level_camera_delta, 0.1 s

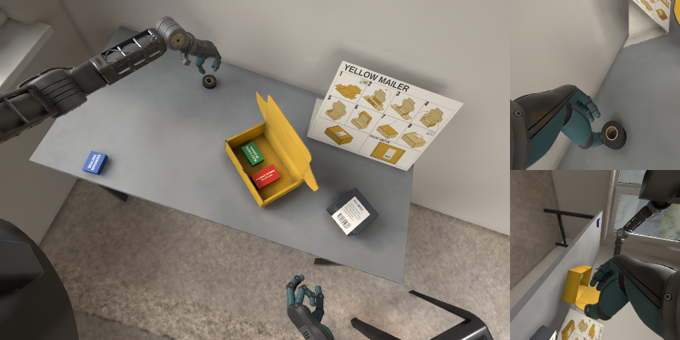R 240 726 -47, 38 47 80, -90 0 43, 35, tips 15 22 124, 24 72 125, 6 72 125, -10 40 66. L -59 839 701, 3 100 1, -86 4 -52, 29, tips 15 -24 124, 23 -69 126, 6 -69 125, -10 -40 66. Base. Camera 913, 13 93 34, 99 -14 0

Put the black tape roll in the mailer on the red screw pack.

R500500500500500500499t501500499i500500500m500500500r500500500 L500508493500500500531t500520500i500479500m500479500r500499500 B500500500
